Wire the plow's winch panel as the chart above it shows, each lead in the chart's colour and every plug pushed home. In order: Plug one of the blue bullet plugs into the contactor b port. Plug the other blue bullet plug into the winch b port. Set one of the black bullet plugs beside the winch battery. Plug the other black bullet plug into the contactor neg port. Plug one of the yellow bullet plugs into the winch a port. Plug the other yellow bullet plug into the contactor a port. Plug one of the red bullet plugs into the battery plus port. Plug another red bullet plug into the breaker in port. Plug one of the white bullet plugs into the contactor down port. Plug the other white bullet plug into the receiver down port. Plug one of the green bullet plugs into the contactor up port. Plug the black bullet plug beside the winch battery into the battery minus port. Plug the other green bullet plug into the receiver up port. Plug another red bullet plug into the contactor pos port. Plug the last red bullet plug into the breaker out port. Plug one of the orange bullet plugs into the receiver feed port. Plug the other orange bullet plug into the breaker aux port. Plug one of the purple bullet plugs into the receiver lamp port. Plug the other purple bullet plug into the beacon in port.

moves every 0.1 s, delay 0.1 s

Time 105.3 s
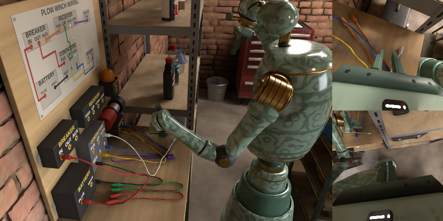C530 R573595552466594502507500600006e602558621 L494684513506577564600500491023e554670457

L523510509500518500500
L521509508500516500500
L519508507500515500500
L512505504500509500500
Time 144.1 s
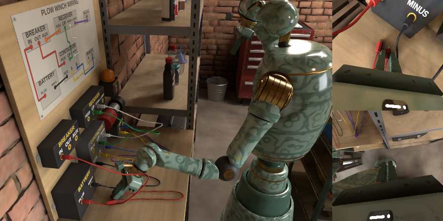C530 R573595552466594502507500600006e602558621 L446697430438576483473500596013e551668436

hold
L500498500
L502489501
L504478502501501500500
L504467503500505500500
L504459506500510500500
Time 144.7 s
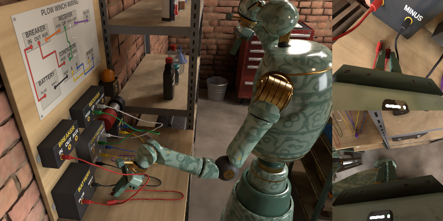C530 R573595552466594502507500600006e602558621 L447690431438577484474499597013e550667437

L501456512500513500500
L498458520500514500500e484491500
L494465530500514499500
L490473539500514499500
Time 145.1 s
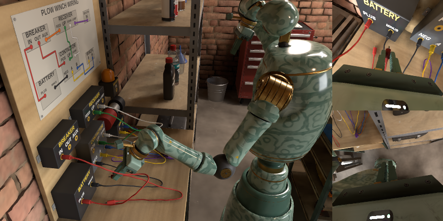C530 R573595552466594502507500600006e602558621 L447672437436577496493500600013e544664438

L487478542500513500500
L486484540500512500500
L482492530500509500500
L478500519501505501500
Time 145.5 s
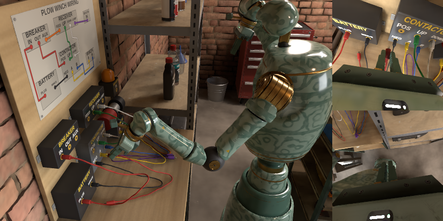C530 R573595552466594502507500600006e602558621 L440664456437577509514500599013e535659444

L477505509
L481507503
L489504501
L497501500
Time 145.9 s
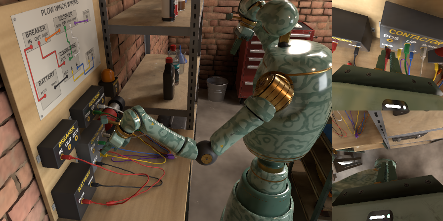C530 R573595552466594502507500600006e602558621 L432666459437577510515499599013e531655445

hold
hold
L496500500
L491500501
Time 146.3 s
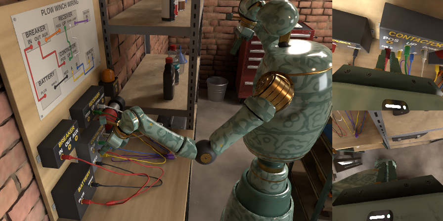C530 R573595552466594502507500600006e602558621 L431666459436576510515499599013e531654445

L490499501499500500500
L492499501
L493499501
L491499501
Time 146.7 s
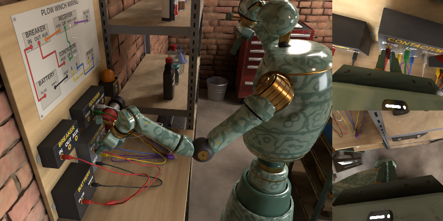C530 R573595552465594502507500600006e602558621 L428666460437577510515500599013e528651445

L489499501
L488500501
hold
hold
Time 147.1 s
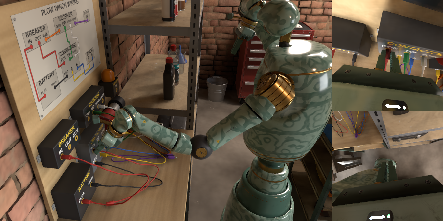C530 R574595552465594502507500600006e602558621 L426666460438578510515500599013e526650446

hold
L496499500
L501499499
hold
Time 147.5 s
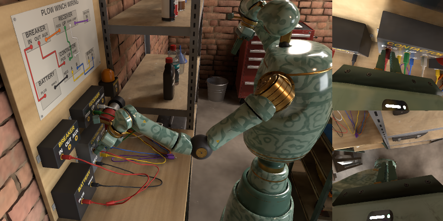C530 R573595552466594502507500600006e602558621 L426666460437577510515500599013e527651446

L501499500501500501510
hold
hold
hold
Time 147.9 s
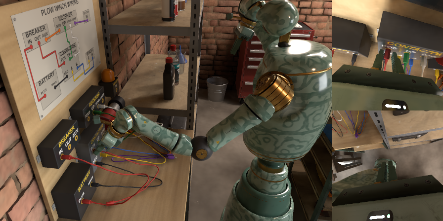C530 R573595552466594502507500600006e602558621 L426666460437577510515499599023e527651445

L502499500
L509493499499500500500
L517487496499500499500
L522487492500499499500
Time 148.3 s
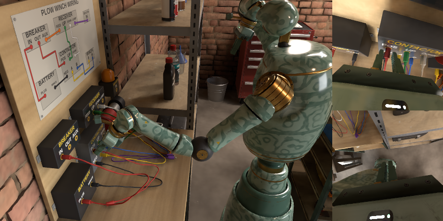C530 R573595552466594502507500600006e602558621 L429664460437577510515500599023e529653445

L524491487500497499500
L524501475500493499500
L523510465500488500500
L522517459500486500500
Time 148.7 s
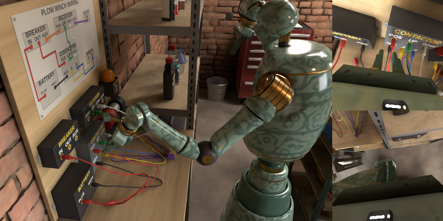C530 R573595552466594502507500600006e602558621 L439662451437577505507500600023e536659442

L519520459500486500500
L514525461500485500500
L510530464500485500500
L504536468499486500500
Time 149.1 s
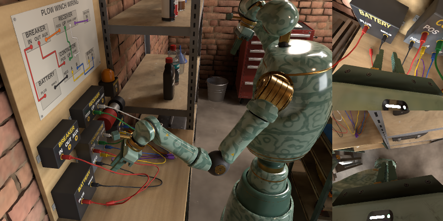C530 R573595552466594502507500600006e602558621 L446672434437577491485499599023e545665437

L500536473499487500500
L498530480500489501500
L498522487500492501500
L499512493
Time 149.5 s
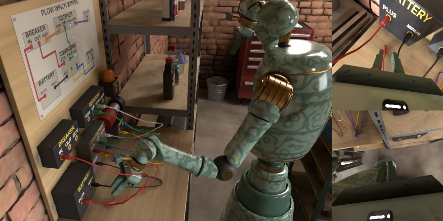C530 R573595552466594502507500600006e602558621 L446687423439577480467499595023e549666435

hold
hold
hold
L494505499500499500500
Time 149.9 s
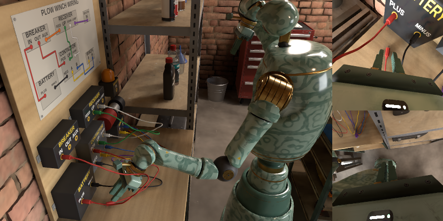C530 R573595552466594502507500600006e602558621 L446689422440577478466500594023e549666434

L490511497500498500500
L492512497500498500500
L497511499
L499510500
